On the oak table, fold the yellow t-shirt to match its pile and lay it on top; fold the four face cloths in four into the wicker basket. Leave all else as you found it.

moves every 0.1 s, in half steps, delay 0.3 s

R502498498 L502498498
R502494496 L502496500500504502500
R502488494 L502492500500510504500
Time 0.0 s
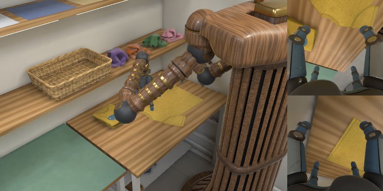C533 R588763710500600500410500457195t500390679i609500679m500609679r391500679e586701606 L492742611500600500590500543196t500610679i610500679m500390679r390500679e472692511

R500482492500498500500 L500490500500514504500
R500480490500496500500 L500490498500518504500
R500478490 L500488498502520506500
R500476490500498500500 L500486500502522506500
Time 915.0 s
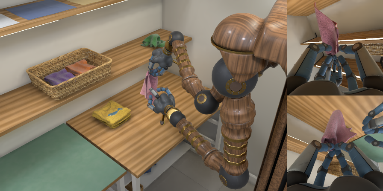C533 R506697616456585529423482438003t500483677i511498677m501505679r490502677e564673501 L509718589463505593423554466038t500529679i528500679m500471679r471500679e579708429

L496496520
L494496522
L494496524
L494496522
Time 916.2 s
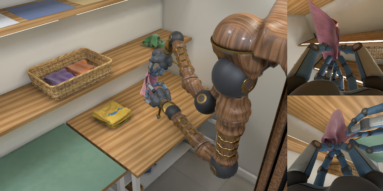C533 R506697616456585529423482438003t500483677i511498677m501505679r490502677e564673501 L504718603463505593423554466038t500529679i528500679m500471679r471500679e572708441

hold
hold
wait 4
Lt500495500i495500500m500505500r504500500
Lt500494500i494500500r505500500
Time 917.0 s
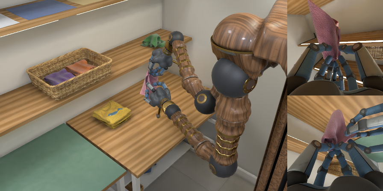C533 R506697616456585529423482438003t500483677i511498677m501505679r490502677e564673501 L504717604463505593423554467038t500529679i528500679m500471679r471500679e572707442

L504498496t500494500i494500500m500505500
Lt500494500i493500499m500506500r505500500
L504496496t500494500i494500499m500506500r505500500
Lt500494500i494500500m500506500r505500500
Lt500494500i495500500m500506500r505500500
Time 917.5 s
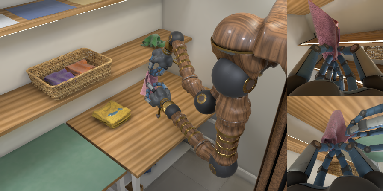C533 R506697616456585529423482438003t500483677i511498677m501505679r490502677e564673501 L504717604463505593423554467027t500523679i523500679m500476679r476500679e572707442

Lt500494500i495500500m500506500r505500500
Lt500494500i494500500m500506500r505500500
Lt500493499i494501499m500507499r506500499
Lt500492499i493501499m500507499r506500500
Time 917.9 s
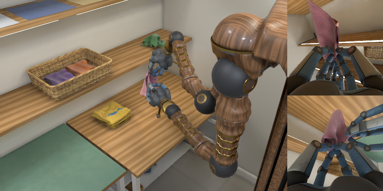C533 R506697616456585529423482438003t500483677i511498677m501505679r490502677e564673501 L504717604463505593423554466013t500515679i516500679m500483680r481500679e572707442

Lt500491498i497502498m500508499r506499499
Lt500496498m500509500r507498499
Lm499508499r509498498
Li496503498m499504497r510498499
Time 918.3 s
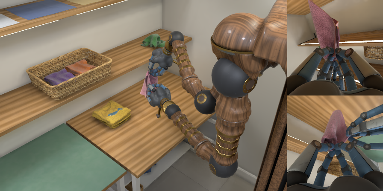C533 R506697616456585529423482438003t500483677i511498677m501505679r490502677e564673501 L504717604463505593423554467005t500512682i515497681m501487681r485502680e572707442

Lr512497499
Lt500485492i483502490m498522488r519498488
Lt500474483i467502477m498540475r535498472
Lt500465474i454502462m497553459r547498454
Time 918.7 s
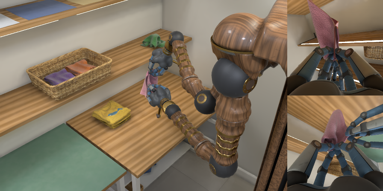C533 R506697616456585529423482438003t500483677i511498677m501505679r490502677e564673501 L504717604463505593423554467005t500512681i516498681m502488683r488502683e572707442

Lt500465473m497551458r547497456
Lt500465474m497551458r546498458
hold
hold
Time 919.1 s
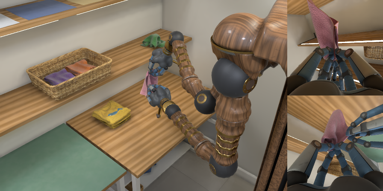C533 R506697616456585529423482438003t500483677i511498677m501505679r490502677e564673501 L504717604463505593423554467000t500511680i514498679m503491682r490502681e572707442

hold
hold
hold
hold
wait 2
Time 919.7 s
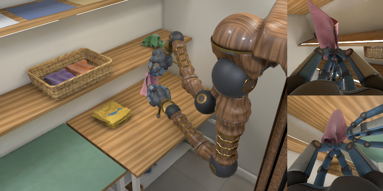C533 R506697616456585529423482438003t500483677i511498677m501505679r490502677e564673501 L504717604463505593423554467000t500511680i514498679m503491682r490502681e572707442

hold
hold
hold
hold
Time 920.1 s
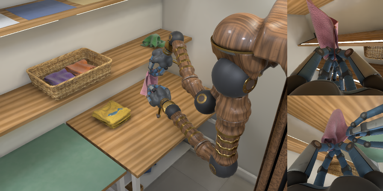C533 R506697616456585529423482438003t500483677i511498677m501505679r490502677e564673501 L504717604463505593423554467000t500511680i514498679m503491682r490502681e572707442

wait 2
Re516520518
Re534538532
R504500500e540542538
Re540538538
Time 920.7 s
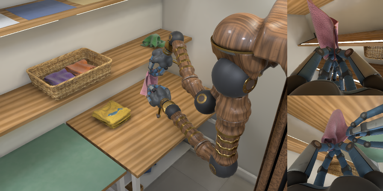C533 R506696616456585529423481438003t500483677i511498677m501505679r490502677e564673501 L504717603463505593423554467000t500511680i514498679m503491682r490502681e572707442

Re538534538
Re538530538
R502498498e536528538
Re534524538
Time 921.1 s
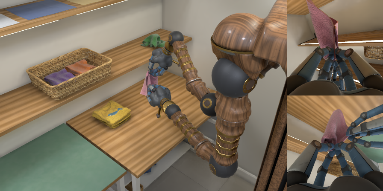C533 R506697616456585530423482439003t500483677i511498677m501505679r490502677e572682508 L505717604463505593423554467000t500511680i514498679m503491682r490502681e572708442

Re534522536
Re532518536 L502498496
Re530516536
Re528514534
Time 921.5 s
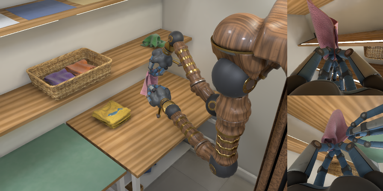C533 R506696616456585530423482439003t500483677i511498677m501505679r490502677e580689516 L505717604463505593423554467000t500511680i514498679m503491682r490502681e572708442

Re526512532
Re526510532
Re526510532
hold
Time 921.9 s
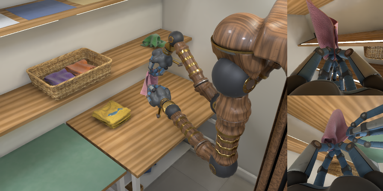C533 R506697616456585530423482439003t500483677i511498677m501505679r490502677e588693523 L504717604463505593423554467000t500511680i514498679m503491682r490502681e572707442

hold
hold
hold
hold
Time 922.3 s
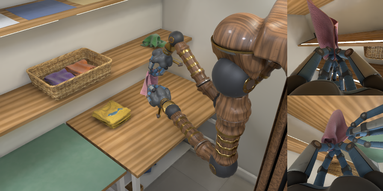C533 R506697616456585530423482439003t500483677i511498677m501505679r490502677e593695528 L505717604463505593423554467000t500511680i514498679m503491682r490502681e572708442

hold
hold
hold
hold
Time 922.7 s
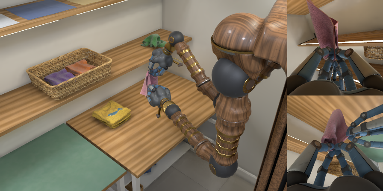C533 R506697616456585529423481438003t500483677i511498677m501505679r490502677e593695528 L504717604463505593423554467000t500511680i514498679m503491682r490502681e572708442

hold
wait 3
R502492494t500523484i465502472m499463467r536498470 L502490494
R502484492t500510493i484502488m499485485r516498487 L504484490
R502480492t500494500i509502499m499514498r491498499 L504480490
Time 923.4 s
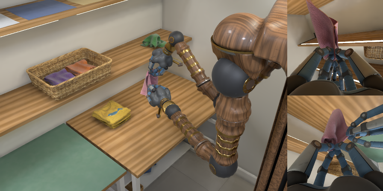C533 R506697616456585529423481438003t500483677i511498677m501505679r490502677e593695528 L504717604463505593423554467000t500511680i514498679m503491682r490502681e572708442

R502480492t500488502i518501502m499523500r481498501 L504480490
R502480492t500486503i520501503m499522502r479497503 L502482490
R502480492t500490503i514501504m499515503r482498503 L502482490
R502482492t500497501i505500501r494500501 L502482490
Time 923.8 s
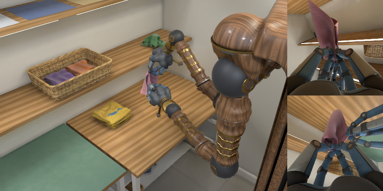C533 R506694615456585529423481438007t500482676i513499676m501509677r488502676e592694528 L505715603463505593423554467000t500511680i514498679m503491682r490502681e573708442

R502482492t500501500r501500500 L500482490
R510484496500500502500i499500500 L496490486502502496500
R518488502502502504500 L488496482504504492500
R524490506502504506500 L482498478506504488500
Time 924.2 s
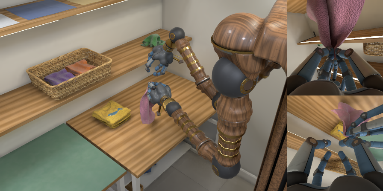C533 R507690614456585530423481438042t500468679i531500679m500529679r467499679e591693529 L505711601463505593423554466000t500511680i514498679m503491682r490502681e574708441

R526488506502502508500 L480498476506504488500
R528488506502502508500 L480498476506506488500e472504482
R530490506502504508500 L478500474504506486500e482502486
R532488506502504510500 L476500472504506486500
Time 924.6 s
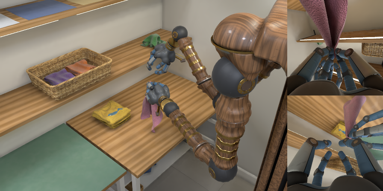C533 R510688615454583531423480439040t500470679i530500679m500530679r470500679e592694529 L502710599465505594426559469000t500511680i514498679m503491682r490502681e569708437

R532490504502502510500 L474498472504506486500
R532492504502502510500 L472500472504504486500
R532494502502504512500 L472500472504504486500
R532498498502504512500 L474498470502506488500
